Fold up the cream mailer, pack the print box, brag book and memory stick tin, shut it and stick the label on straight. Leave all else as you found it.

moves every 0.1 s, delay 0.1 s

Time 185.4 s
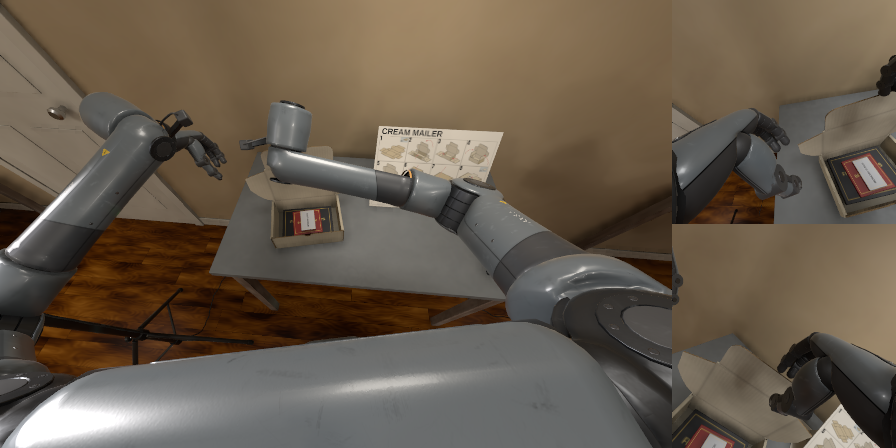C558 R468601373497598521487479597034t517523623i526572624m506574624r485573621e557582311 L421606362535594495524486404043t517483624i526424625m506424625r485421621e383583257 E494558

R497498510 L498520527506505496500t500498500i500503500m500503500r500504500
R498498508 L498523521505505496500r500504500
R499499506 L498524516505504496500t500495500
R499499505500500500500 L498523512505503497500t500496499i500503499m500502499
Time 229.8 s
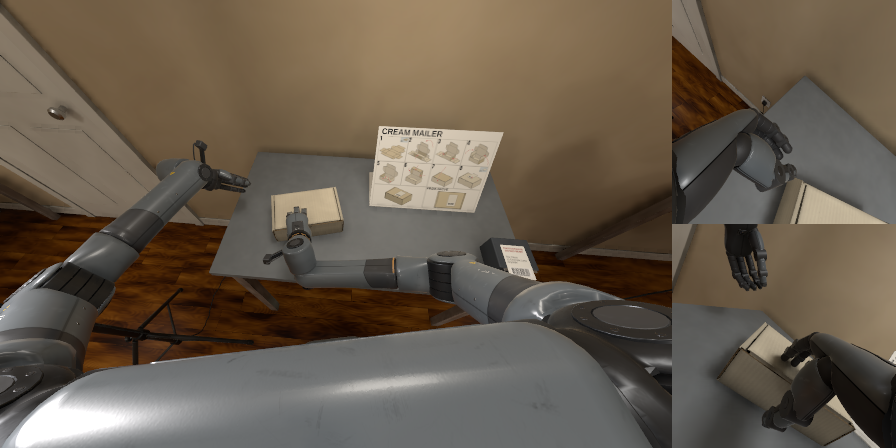C558 R464666346494594533485467593079t517502624i528596625m506600624r483592621e557609287 L417646382580558518555444438022t517472623i525434624m506434624r486434621e391588267 E494558

Ri500495500m500495500
Rm500495500
Ri499495500m500494501 L500500501
Rm500495501
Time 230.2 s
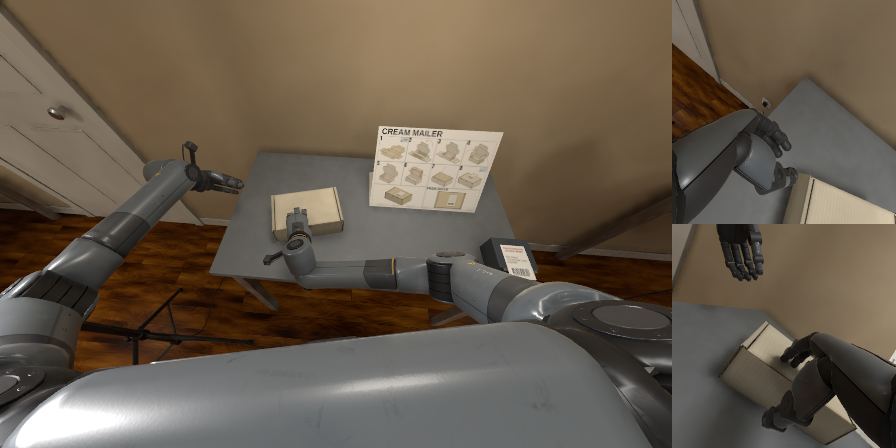C558 R464666346494594533485467593076t517501624i528593624m506596624r483592621e556609286 L415645380580558516554444437026t517474623i525432624m506432624r486432621e390587266 E494558

Rm500495501
hold
R502496498m500495501 L499499495501502500500t500503500i500497500m500497500r500497500
R505487495i500499501m500495500e508498503 L498496486503507502500
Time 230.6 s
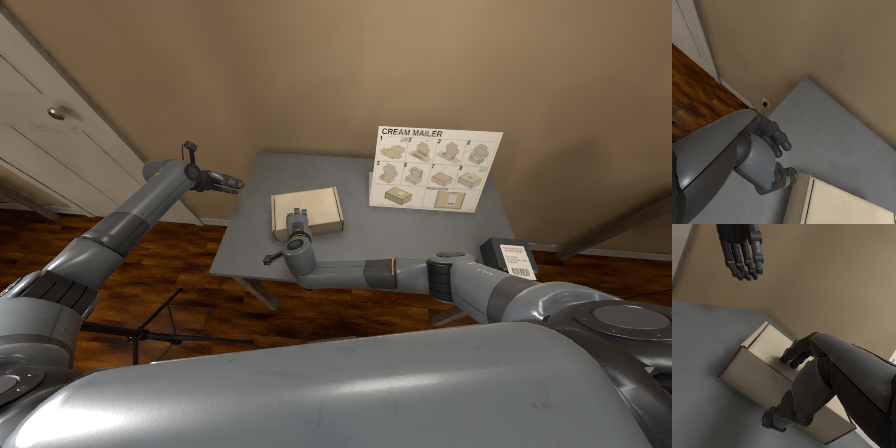C558 R464666345494594532484467593073t517501624i528590625m506593625r483592621e557609286 L415645379580558515553444436027t517475623i525432625m506432624r485431621e389587265 E494558

R507479493i500501500m500498500e512497503 L496494479504510504500t500505500i500495500m500495500r500495500
R507475492i500502500m500501500e512497502 L495493476505511504500t500504500m500496500
R510479493t500502500i500499500m500499500r500498500 L496493477506516505500t500505500i500495500m500495500r500495500
R516484495t500507500i500497500 L498495480509524507500
